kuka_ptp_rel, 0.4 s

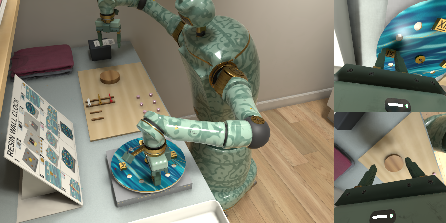R joints 144 62 -102 108 -115 128 -66, 501 -321 163, 1 0 -100, -92 40 -1, 80. L joints 132 79 -104 98 137 -121 61, 503 475 65, -1 0 -100, -1 -100 0, 25. Torso joints 131. Base. Camera 676 1110 820, -25 -76 -60, -95 31 1

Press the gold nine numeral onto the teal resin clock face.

R: PTP_REL {A1 0.08, A2 0.19, A3 0.00, A4 0.15, A5 -0.01, A6 0.04, A7 -0.04}
L: PTP_REL {A1 0.87, A2 0.05, A3 0.41, A4 0.05, A5 1.12, A6 -1.44, A7 0.92}
L: GRIP(37.8)
